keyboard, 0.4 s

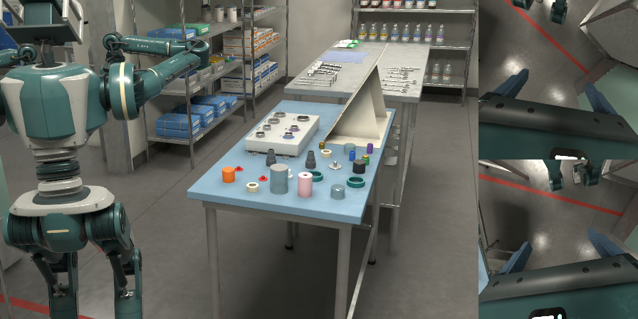R -452 505 1823, 0 100 0, -99 0 -10, 110. L -775 544 1857, 0 100 0, -99 0 -10, 110. Base. Camera 728, -1 38 92, 100 3 0

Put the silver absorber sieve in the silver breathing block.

B 114 -9 -13.7
